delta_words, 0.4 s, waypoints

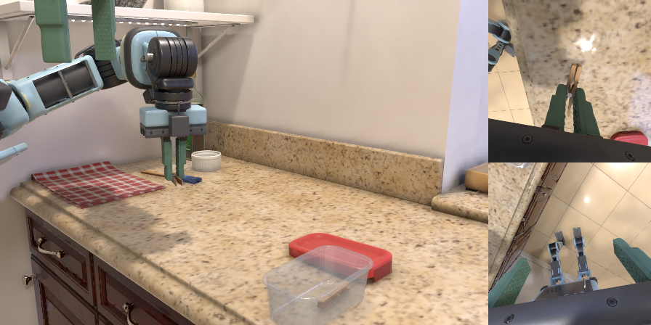R -149 -3 447, 0 100 0, -4 0 -100, 110. L -130 219 830, -3 100 4, 91 1 41, 11. Camera 347, 0 23 97, 100 0 0

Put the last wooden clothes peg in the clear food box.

R right 0 L right 67 near 108 tipaway 4 cw 25 tipleft 1 close 11
